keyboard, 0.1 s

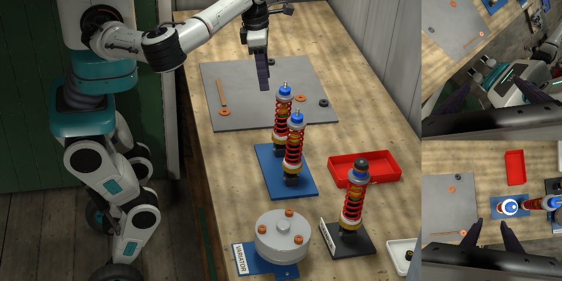R 140 894 1393, 17 99 -2, -10 0 -99, 52. L -125 657 1784, -22 91 -36, -36 -41 -83, 128. Base. Camera 1124, 0 62 78, 100 1 0

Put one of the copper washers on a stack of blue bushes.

R> d11 f12 w17 q1
